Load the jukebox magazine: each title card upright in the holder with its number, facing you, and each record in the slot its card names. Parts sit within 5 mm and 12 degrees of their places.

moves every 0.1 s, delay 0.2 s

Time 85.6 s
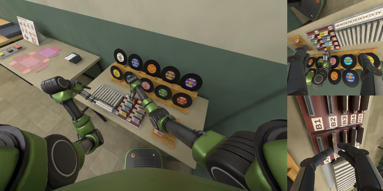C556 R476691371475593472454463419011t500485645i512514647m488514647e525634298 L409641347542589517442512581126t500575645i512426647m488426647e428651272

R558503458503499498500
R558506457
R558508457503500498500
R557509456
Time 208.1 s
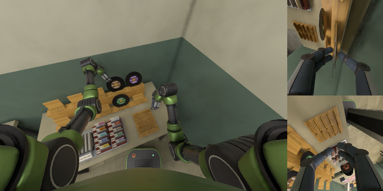C556 R519663334473593474510476403011t500485645i512514647m488514647e552656261 L421666407548587493465526590012t500515645i512486646m488486647e425624312

hold
hold
L502498498
hold
hold
L501499499
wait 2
Lt500496500i500503500m500504500
Li500504500m500505500
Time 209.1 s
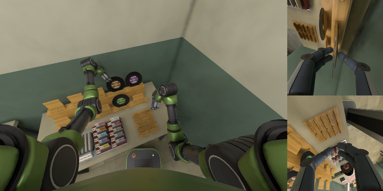C556 R519663334473593474510476403011t500485645i512514647m488514647e552656261 L421666407548587493465526590012t500515645i512486646m488486647e425624312

Lt500495500i500504500m500505500
Lt500495500i500504500m500506500
Lt500495500i500504500m500506500
Lt500495500i500504500
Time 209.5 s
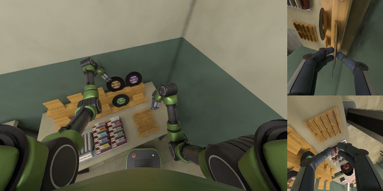C556 R519663334473593474510476403011t500485645i512514647m488514647e552656261 L421666407548587493465526590002t500510645i512490646m488492647e425624312

Lt500501500i500504500m500501499
Lt500495498i500502499m500505498
Lt500488494i500507496m500511495
Lt500481490i500512494m500515493
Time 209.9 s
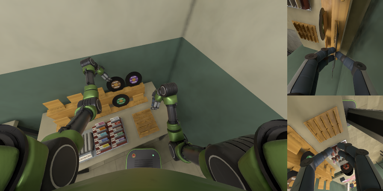C556 R519663334473593474510476403011t500485645i512514647m488514647e552656261 L421666407548587493465526590000t500509646i512493647m488493647e425624312

Lt500481490i500513494m500516492
L501495500m500517492
L500489501
L499480502
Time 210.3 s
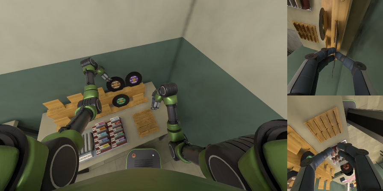C556 R519663334473593474510476403011t500485645i512514647m488514647e552656261 L421666407548587493466526590000t500507645i512493646m488494647e425624312

L499474500
L500472491500498500500
L501474479500497500500
L499479462501493500500
